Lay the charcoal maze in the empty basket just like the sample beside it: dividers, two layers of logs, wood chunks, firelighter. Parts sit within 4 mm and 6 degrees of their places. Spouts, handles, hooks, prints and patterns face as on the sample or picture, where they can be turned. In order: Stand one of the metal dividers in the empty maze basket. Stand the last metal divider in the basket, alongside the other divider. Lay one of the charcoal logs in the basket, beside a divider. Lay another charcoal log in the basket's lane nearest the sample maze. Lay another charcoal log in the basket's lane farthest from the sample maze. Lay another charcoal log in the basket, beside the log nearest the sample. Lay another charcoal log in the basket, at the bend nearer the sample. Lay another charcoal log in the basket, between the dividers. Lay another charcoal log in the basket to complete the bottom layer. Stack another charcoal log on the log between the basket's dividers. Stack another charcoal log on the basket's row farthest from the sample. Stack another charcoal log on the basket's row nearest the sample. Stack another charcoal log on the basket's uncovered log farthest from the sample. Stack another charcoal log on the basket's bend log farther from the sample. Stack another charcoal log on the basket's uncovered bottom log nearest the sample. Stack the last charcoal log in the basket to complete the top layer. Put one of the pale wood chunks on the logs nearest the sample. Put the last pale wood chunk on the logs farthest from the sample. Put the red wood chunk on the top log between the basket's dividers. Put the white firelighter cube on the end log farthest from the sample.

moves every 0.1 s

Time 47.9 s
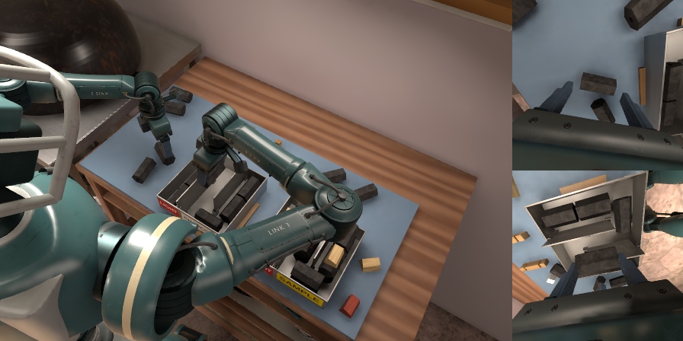C552 R475701402483598512444500417070e538651343 L434719440500600501550501414087e364648417

R500525500 L500516499500499500500
R501536500501500501500 L500518500
R500538500 L500514500
R500535499 L500510500
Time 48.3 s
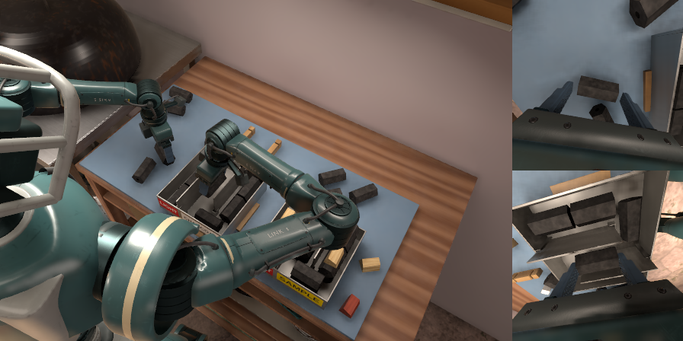C552 R475712402481597512444500417070e537657342 L434724440500600501551501414087e365652417

R500527500 L500505500500500500479
R500519500e498504501 L500503500
R500513500 L500502500
R500508500
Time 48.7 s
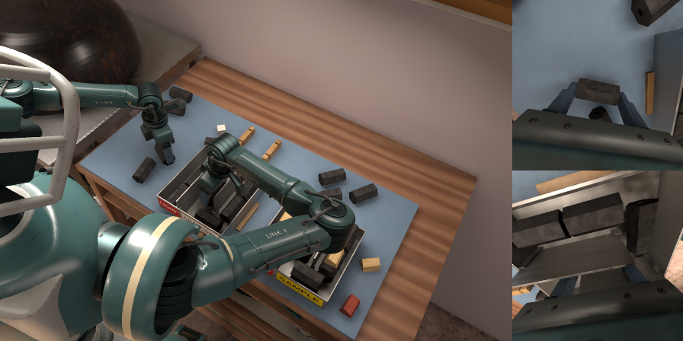C552 R475724402481597513444500417070e536660342 L434727440500600501551501414071e366653417

R500505500500500500510
R500502500500500500506
R500501500 L500499500500500500495
L500493500
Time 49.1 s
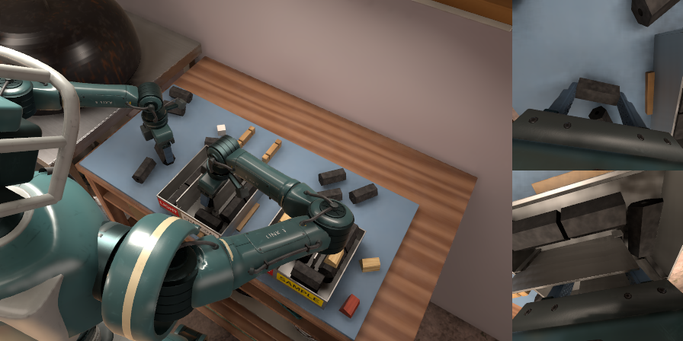C552 R475725402481597512444500417076e536661342 L434727440500600501551501414070e366653417

R500497500 L501484500
R500487500 L504476498500499500500
R502476500 L509472496500497500500
R506464500500501500500 L516473493500495500500
